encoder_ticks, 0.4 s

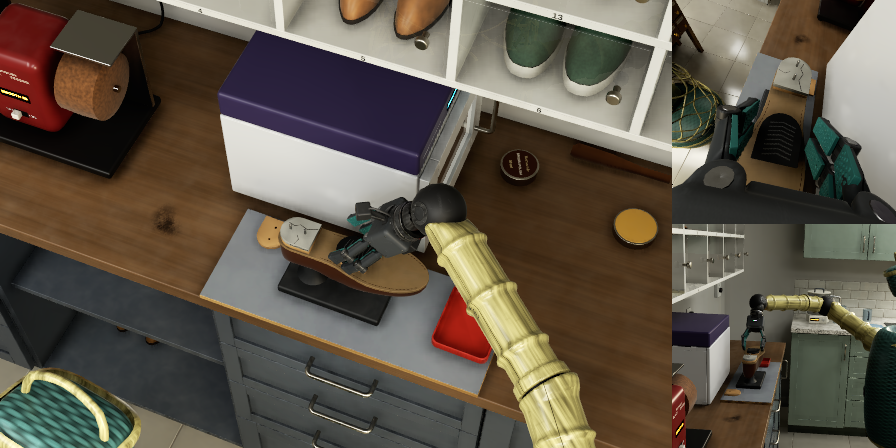R joints 115 46 80 102 136 66 -46, 711 -59 171, -6 63 -77, 99 10 0, 71. Torso joints 494. Camera -211 -583 1783, 48 29 -83, 49 -87 -2
3353,2577,2963,3207,3591,2794,1522,71,494

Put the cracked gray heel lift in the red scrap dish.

3371,2520,2972,3196,3596,2775,1568,71,494
